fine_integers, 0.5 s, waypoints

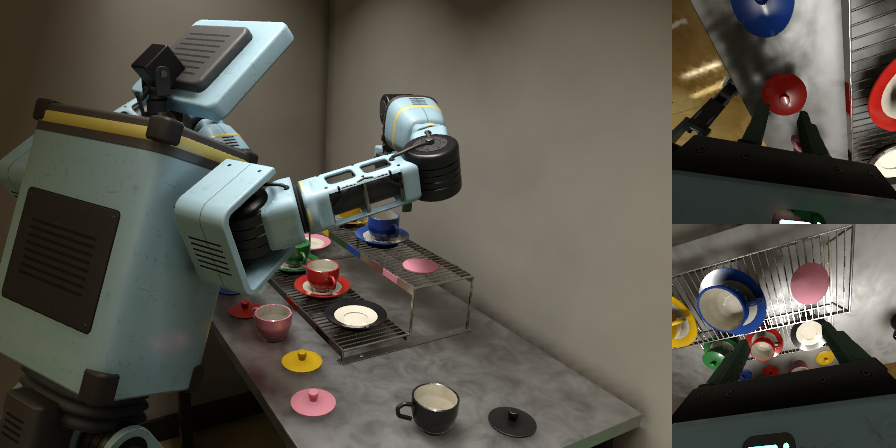R 521 -294 287, 0 -1 -100, -50 -87 1, 100. L 312 -19 85, -1 0 -100, 49 -87 0, 40. Base. Camera -662 -858 666, 81 49 -32, 53 -85 3
52123,-29415,28691,30244,-8020,17,10017,31217,-1856,8486,30358,7998,-164,3964,0,0,0

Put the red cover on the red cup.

52133,-29414,28685,30247,-8022,13,10017,31240,-1923,3745,30431,8011,-96,3964,0,26,-1
